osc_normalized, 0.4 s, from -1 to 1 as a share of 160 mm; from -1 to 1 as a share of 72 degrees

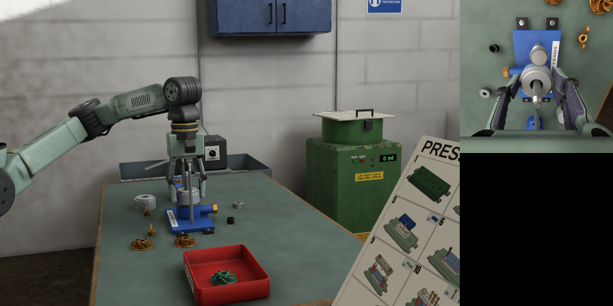R 695 -17 74, 0 0 -100, -100 -4 0, 57. Base. Camera 582 -1113 370, 19 96 -18, 98 -20 -3

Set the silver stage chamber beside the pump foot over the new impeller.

[0.001, 0.003, -0.058, 0.000, 0.000, 0.000, 0.21, 0.000, 0.000, 0.000]
